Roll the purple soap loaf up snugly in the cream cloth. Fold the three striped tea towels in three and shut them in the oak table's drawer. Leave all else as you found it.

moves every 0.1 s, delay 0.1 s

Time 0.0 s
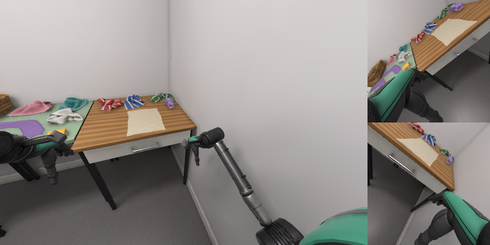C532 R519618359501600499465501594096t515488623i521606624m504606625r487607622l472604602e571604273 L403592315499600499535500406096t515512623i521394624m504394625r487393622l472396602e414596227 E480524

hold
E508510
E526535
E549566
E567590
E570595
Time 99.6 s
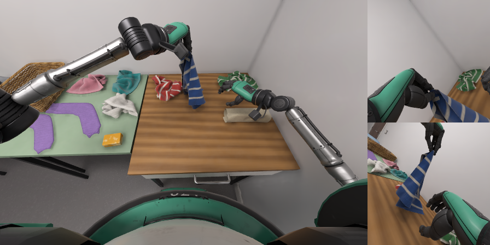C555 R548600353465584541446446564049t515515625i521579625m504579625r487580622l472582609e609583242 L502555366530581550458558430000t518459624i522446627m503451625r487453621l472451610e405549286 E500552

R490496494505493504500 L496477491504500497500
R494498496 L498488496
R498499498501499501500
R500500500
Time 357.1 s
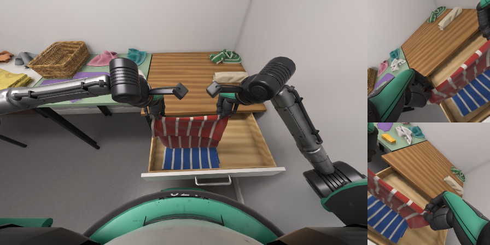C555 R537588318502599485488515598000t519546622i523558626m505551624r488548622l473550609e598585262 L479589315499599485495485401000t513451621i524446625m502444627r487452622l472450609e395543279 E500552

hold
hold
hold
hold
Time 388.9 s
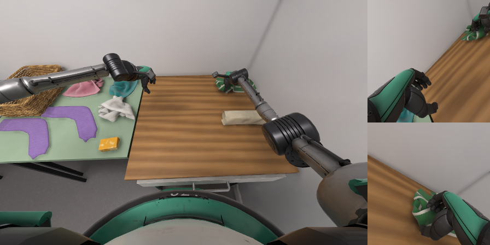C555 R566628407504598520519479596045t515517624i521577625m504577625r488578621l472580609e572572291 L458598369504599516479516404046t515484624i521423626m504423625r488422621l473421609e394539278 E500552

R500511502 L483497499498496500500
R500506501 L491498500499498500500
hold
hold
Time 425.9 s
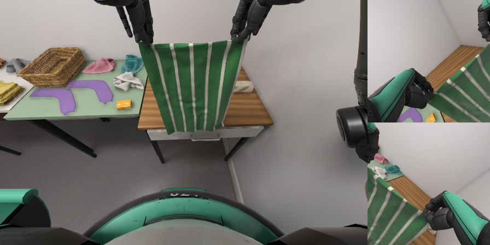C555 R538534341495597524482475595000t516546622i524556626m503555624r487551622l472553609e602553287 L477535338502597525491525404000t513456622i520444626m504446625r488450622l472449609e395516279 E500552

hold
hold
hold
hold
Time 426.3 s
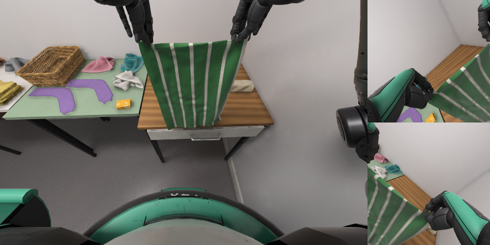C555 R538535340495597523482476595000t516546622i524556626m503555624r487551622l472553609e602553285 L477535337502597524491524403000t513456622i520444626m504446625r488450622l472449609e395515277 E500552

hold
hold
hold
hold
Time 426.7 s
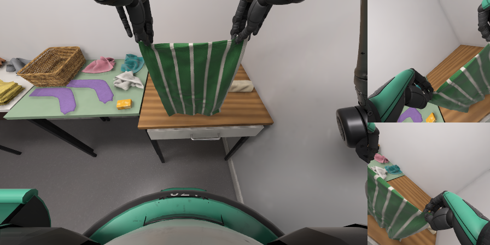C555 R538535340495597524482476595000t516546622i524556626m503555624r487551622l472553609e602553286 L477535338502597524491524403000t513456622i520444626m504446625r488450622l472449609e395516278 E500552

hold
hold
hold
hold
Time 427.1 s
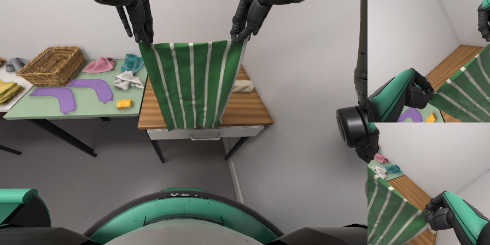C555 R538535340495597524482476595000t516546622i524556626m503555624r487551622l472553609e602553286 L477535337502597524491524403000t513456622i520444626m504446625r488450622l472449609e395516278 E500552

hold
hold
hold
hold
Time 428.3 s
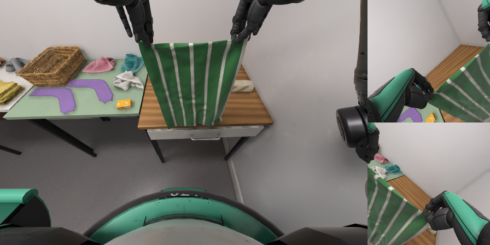C555 R538535340495597524482476595000t516546622i524556626m503555624r487551622l472553609e602553286 L477535337502597524491524403000t513456622i520444626m504446625r488450622l472449609e395516278 E500552

hold
hold
hold
hold
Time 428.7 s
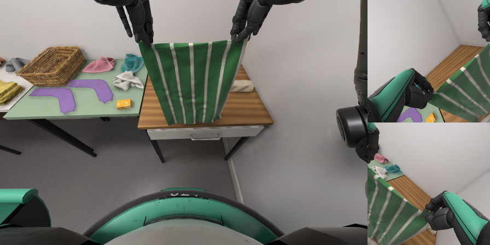C555 R538535340495597524482476595000t516546622i524556626m503555624r487551622l472553609e602553286 L477535337502597524491524403000t513456622i520444626m504446625r488450622l472449609e395516278 E500552

hold
hold
hold
hold
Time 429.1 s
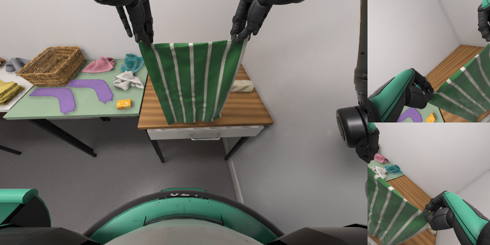C555 R538535340495597524482476595000t516546622i524556626m503555624r487551622l472553609e602553286 L477535337502597524491524403000t513456622i520444626m504446625r488450622l472449609e395516278 E500552

hold
hold
hold
hold
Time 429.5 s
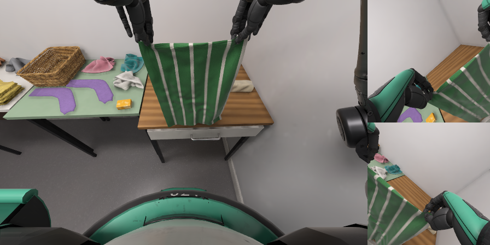C555 R538535340495597524482476595000t516546622i524556626m503555624r487551622l472553609e602553286 L477535337502597524491524403000t513456622i520444626m504446625r488450622l472449609e395516278 E500552

hold
hold
hold
hold
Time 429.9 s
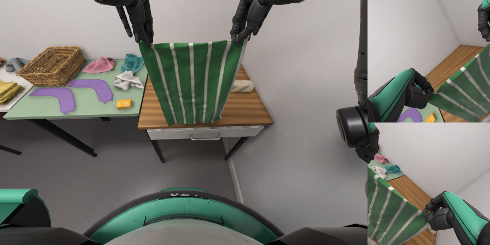C555 R538535340495597524482476595000t516546622i524556626m503555624r487551622l472553609e602553286 L477535337502597524491524403000t513456622i520444626m504446625r488450622l472449609e395516278 E500552

hold
hold
hold
hold
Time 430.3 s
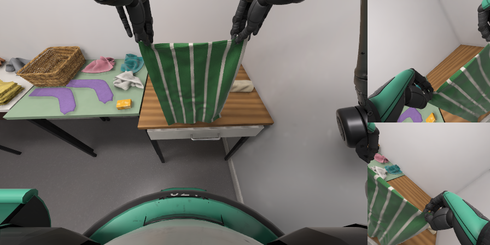C555 R538535340495597524482476595000t516546622i524556626m503555624r487551622l472553609e602553286 L477535337502597524491524403000t513456622i520444626m504446625r488450622l472449609e395516278 E500552

hold
hold
hold
hold
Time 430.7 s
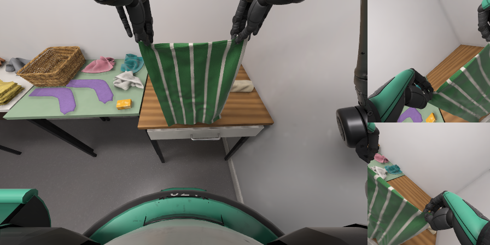C555 R538535340495597524482476595000t516546622i524556626m503555624r487551622l472553609e602553286 L477535337502597524491524403000t513456622i520444626m504446625r488450622l472449609e395516278 E500552

hold
hold
R496501497499500500500 L496502497498500500500
R492504494497500499500e500494503 L491504494497499500500
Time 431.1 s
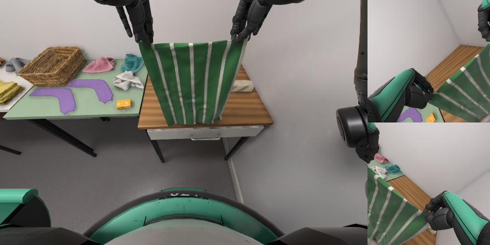C555 R538535340495597524482476595000t516546622i524556626m503555624r487551622l472553609e602553286 L477535337502597524491524403000t513456622i520444626m504446625r488450622l472449609e395516278 E500552

R486507490495500499500e501488504 L486507491495499500500
R483510487494500499500e501486504 L483509488494499501500
R484513485494501499500e501489503 L484513486494499501500
R487517485495501499500e503491500 L486517486495500501500
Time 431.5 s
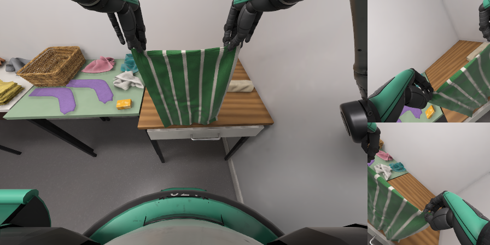C555 R532538336497598517482483597000t516546622i524556626m503555624r487551622l472553609e602550288 L472538333501599517492517402000t513456622i520444626m504446625r488450622l472449609e392517274 E500552

R489519486495501499500e505492499 L488519487495500501500r500501500
R490520487495501499500e506492498 L490519488495500501500
R494522490495501500500e507494495 L494521490495500500500
R498524494496502500500e508500493 L497524494496500500500
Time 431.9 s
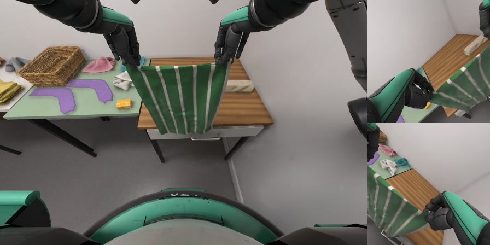C555 R528546330499599511483489598000t516546622i524556626m503555624r487551622l472553609e604546288 L467546327501599510492510401000t513456622i520444626m504446625r488451622l472449609e387520269 E500552

R500526495496502500500 L499526496497500501500
R501527496496502500500 L500526496497500501500
R500527496496501500500 L500525496497500500500
R500526496497501499500 L500526497497500500500
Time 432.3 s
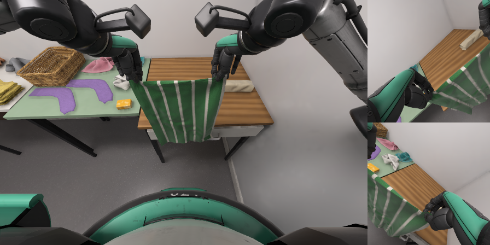C555 R527556328499600505486495599000t516546622i524556626m503555624r487551622l472553609e606548285 L467557325500600505492505400000t513456622i520444626m504446625r488451622l472449609e386523268 E500552

R500526497497501499500 L500526498497500500500
R501527498 L500526498497500500500
R501527499498501500500 L500526499498500500500
R500527499498501500500 L500526499498500501500
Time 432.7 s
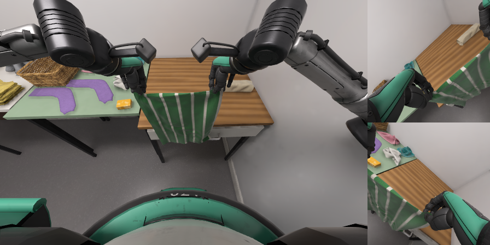C555 R528567327500600502487498599000t516546622i524556626m503555624r487551622l472553609e607552282 L467568324501600501492501400000t513456622i520444626m504446625r488451622l472449609e386527268 E500552

R500526499497501500500 L500526499498500501500e500507501
R500527498 L500526500498500500500e501505501
R501526500499501500500 L500526501
R501527502 L500526503
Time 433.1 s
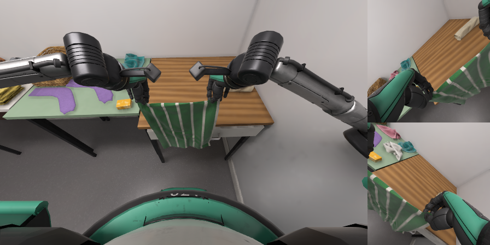C555 R527578326500600499488501599000t516546622i524556626m503555624r487551622l472553609e608556279 L467578324500600498492498400000t513456622i520444626m504446625r488451622l472449609e386530268 E500552

R500527503 L500526503
R500527503500501500500 L500526504
R501526503 L500526504
R501526504500501500500 L500526505
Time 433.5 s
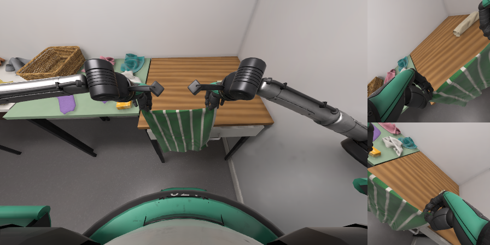C555 R527589327500600498489502599000t516546622i524556626m503555624r487551622l472553609e609560276 L467589325500600498492498400000t513456622i520444626m504446625r488451622l472449609e386534268 E500552

R500525508 L500524508501500500500
R500523512501501500500 L500522513
R500522515502501500500 L500522516502500500500
R500522516 L500522516e506506507
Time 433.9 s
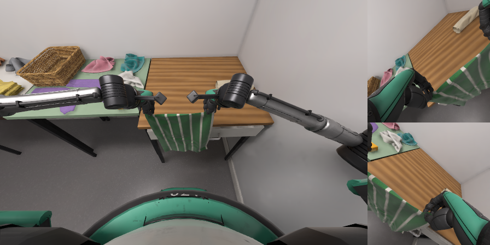C555 R527599331500600499490501600000t516546622i524556626m503555624r487551622l472553609e608563275 L467599328500600499492498400000t513456622i520444626m504446625r488451622l472449609e387538270 E500552

R500522516502501500500 L500521516502500500500e506505507
R501521516 L501520516502500500500
R501519517502501501500 L501519518502500499500
R501516520502500501500 L501516520502500499500
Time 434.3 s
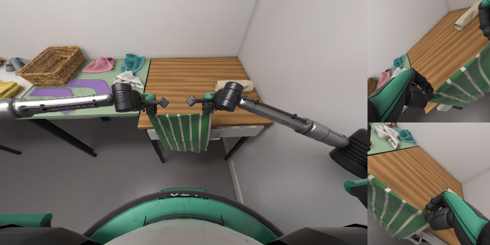C555 R527608338500600501492499600000t516546622i524556626m503555624r487551622l472553609e607566274 L467608335500600501492501400000t513456622i520444626m504446625r488451622l472449609e390541272 E500552

R501513522503500500500 L501513523503500500500
R502511523 L502511524503500500500
R502510524502500500500 L502510525
R502510525502500501500 L502509525502500500500
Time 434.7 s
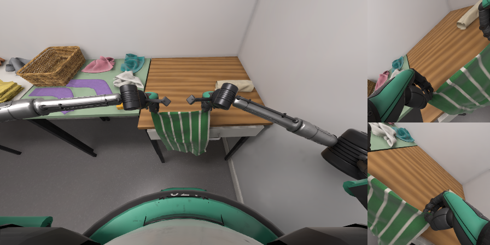C555 R528613347500600503492497600000t516546622i524556626m503555624r487551622l472553609e604568276 L467614344500600503492503400000t513456622i520444626m504446625r488451622l472449609e393544276 E500552

R501510525503500501500 L502509525503500500500e511503510
R501510525503500500500 L502509525503500499500e511503510
R501508525503500500500 L501507525503500499500e511503510
R502506525 L501506526503500500500
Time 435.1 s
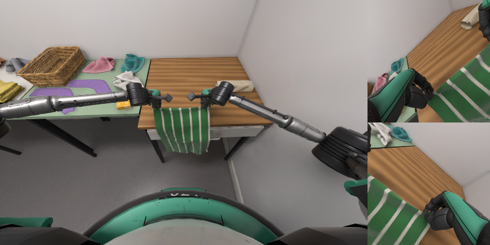C555 R528618357500600506492494599000t516546622i524556626m503555624r487551622l472553609e600569278 L468618354501600506492506400000t513456622i520444626m504446625r488451622l472449609e397546280 E500552

R502503526503500500500 L501503527503500500500
R502503526503500500500 L502503526503500500500
R501503526503500501500 L502503525
R501503526503501501500 L502503525503500500500
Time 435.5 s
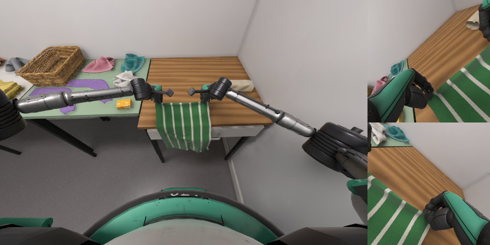C555 R529619368500600509491491599000t516546622i524556626m503555624r487551622l472553609e596570281 L468620365500600510492510401000t513456622i520444626m504446625r488451622l472449609e402547284 E500552

R501503525503500500500e488497510 L501503526
R502503525503500500500e488496510 L501504526503500499500
R502503526 L501503526
R501503526502500500500 L501503525502500500500
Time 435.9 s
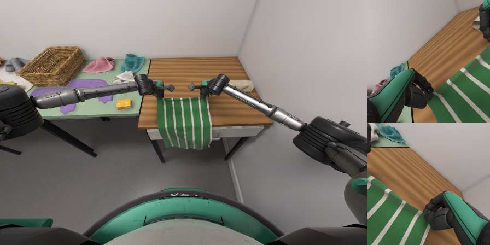C555 R529621378499599513492487599000t516546622i524556626m503555624r487551622l472553609e591569285 L468621376501599513492513401000t513456622i520444626m504446625r488451622l472449609e408549288 E500552

R501501526503500500500 L501501526502500500500
R501502525 L501501526503500500500e518500510
R501502526502500500500 L502501525
R501501525502500500500 L502501525502499500500
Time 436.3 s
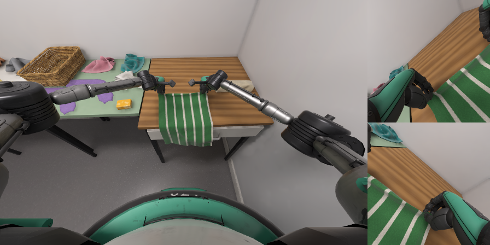C555 R529622389499599515492485599000t516546622i524556626m503555624r487551622l472553609e584568289 L469622387501599515492515402000t513456622i520444626m504446625r488451622l472449609e415550292 E500552

R501500521502500500500 L501502520
R500500515 L500501515502500500500
R500500508
R500499502501501500500 L500499502
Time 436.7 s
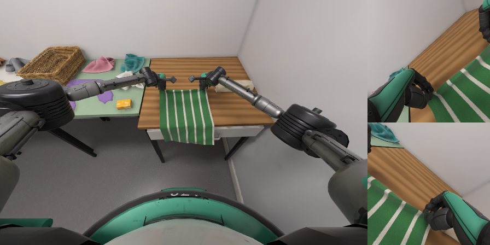C555 R529623397499599516491484598000t516546622i524556626m503555624r487551622l472553609e577566293 L469623394501599517492517402000t513456622i520444626m504446625r488451622l472449609e422551295 E500552

hold
hold
hold
hold
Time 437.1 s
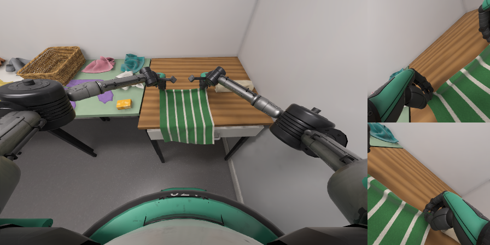C555 R529623397499599517492483598000t516546622i524556626m503555624r487551622l472553609e576566293 L469623395501598518492518402000t513456622i520444626m504446625r488451622l472449609e423551295 E500552

hold
hold
B502500500
B508500500
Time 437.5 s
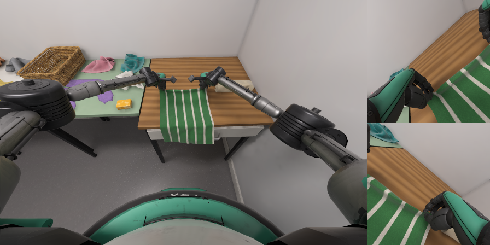C555 R529623397499599517492483598000t516546622i524556626m503555624r487551622l472553609e576566293 L469623395501598518492518402000t513456622i520444626m504446625r488451622l472449609e423551295 E500552

B516500500
B523500500
B528500500
B532500500
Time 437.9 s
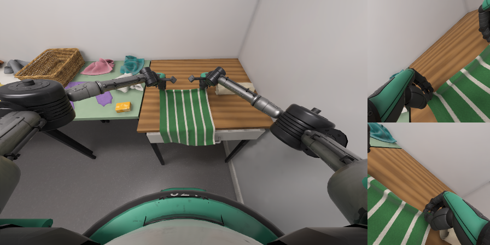C555 R529622397499598517492483598000t516546622i524556626m503555624r487551622l472553609e576566292 L469623395501598518492518402000t513456622i520444626m504446625r488451622l472449609e423551294 E500552

B535500500
B535500500
B534500500
L500500500 B531500500
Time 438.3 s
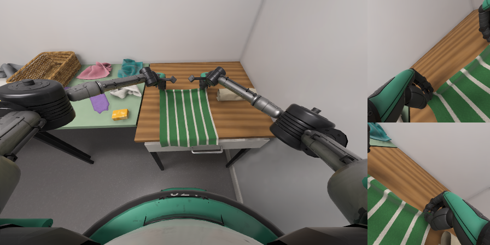C555 R529623397499599517492483598000t516546622i524556626m503555624r487551622l472553609e576566291 L469623395501598518492518402000t513456622i520444626m504446625r488451622l472449609e423551293 E500552

B526500500
B519500500
B512500501
hold
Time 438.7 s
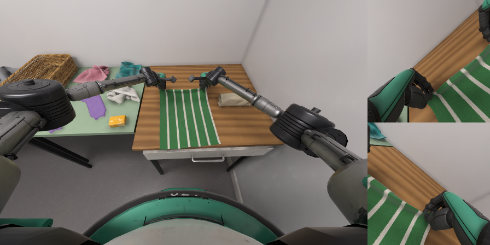C555 R529623397499599517492483598000t516546622i524556626m503555624r487551622l472553609e576566292 L469623394501599517492517402000t513456622i520444626m504446625r488451622l472449609e423551294 E500552

hold
hold
hold
hold
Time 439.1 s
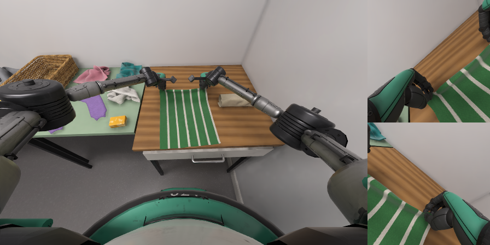C555 R529622397499599517492483598000t516546622i524556626m503555624r487551622l472553609e576566294 L469623395501598518492518402000t513456622i520444626m504446625r488451622l472449609e423551296 E500552

hold
R500501500501500500500 L500500502501500500500
R501501499502500500500 L501501503502499500500
R502502499504500500500 L501502505504499499500
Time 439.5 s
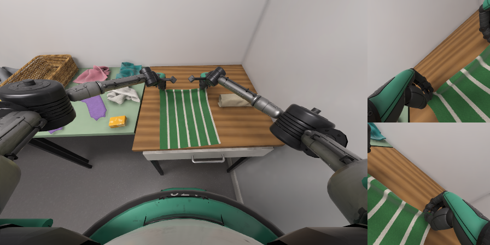C555 R529623397499598518492482598000t516546622i524556626m503555624r487551622l472553609e576567293 L469623395501598518492518402000t513456622i520444626m504446625r488451622l472449609e423551295 E500552

R502503500505500500500 L501503507505499499500
R502505500506500501500 L500504507506499499500
R501506500507501501500 L501506505507498499500
R501507500507501501500 L501507502507498500500
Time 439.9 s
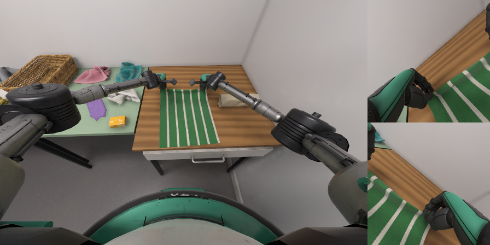C555 R530625398498597525493475597000t516546622i524556626m503555624r487551622l472553609e578569291 L469625398502597525494525403000t513456622i520444626m504446625r488451622l472449609e424553295 E500552

R500507499506501500500 L501507500506498500500t505479490
R500507497503501500500 L501507498
R500508496499501500500 L500508496499499500500
R500507496497500500500 L500508495497499500500
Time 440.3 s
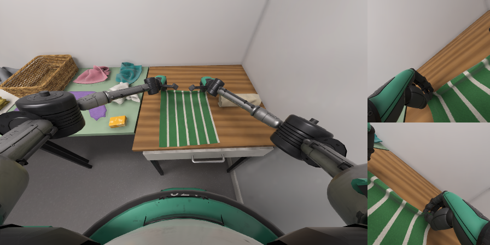C555 R530628397498595531494469595000t516546622i523556626m503555624r487551622l472553609e578572289 L469628398501595531496531405000t513456622i520444626m504446625r488451622l472449609e425558294 E500552

R500507496496500500500 L500507495496499500500
R500506496495500500500 L500506495495499500500
R500505496493501499500 L500505495493499500500
R500504497492501499500 L500504496492499501500
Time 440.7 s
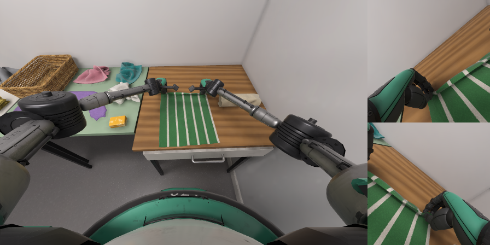C555 R530631395498597525494475597000t516546622i524556626m503555624r487551622l472553609e577572289 L469631396501597525498525403000t513456622i520444626m504446625r488451622l472449609e426558294 E500552

R500504497492501500500 L500504497492499501500
R500504497494500500500 L500503497494499500500m500508497
R500502498496500500500 L500502497495499500500
hold
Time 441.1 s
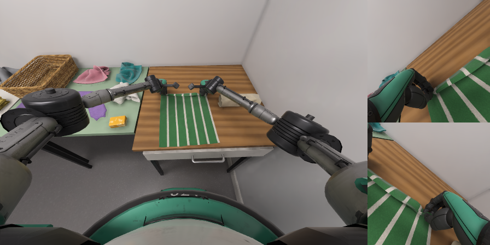C555 R530632394499599515495485599000t516546622i523556626m503555624r487551622l472553609e575570291 L469633394500599515499515401000t513456622i520444626m504446625r488451622l472449609e428557295 E500552

Ll500501500
L500500500
hold
R500501500499500500500
R500501501497500500500 L500501501497500500500
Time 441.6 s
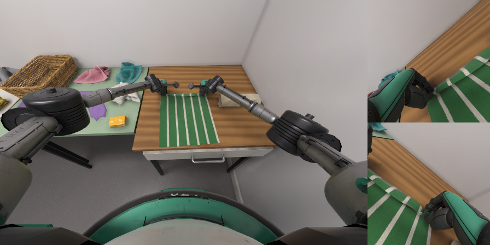C555 R530632394499599514495486599000t516546622i523556626m503555624r487551622l472553609e575570291 L469633394500599514500514401000t513456622i520444626m503446625r488451622l472450609e429556295 E500552

R500502502495501499500 L500502502495499500500e511495504
R500502503493500499500 L500502503494499500500
R500502503493500500500 L500502503493499500500
R501502504494500500500 L500503503493499500500
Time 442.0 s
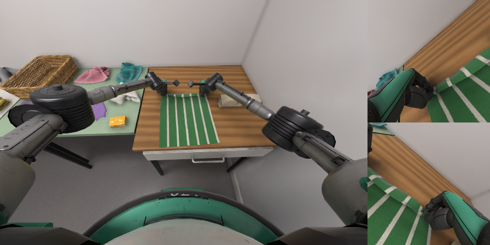C555 R530633395500600507495493600000t516546622i523556626m503555624r487551622l472553609e572568293 L469634395500600507501507400000t513456622i520444626m503446625r488451622l472450609e432555297 E500552

R501503504495500500500 L500502504495500500500
L500502503
hold
R500502501
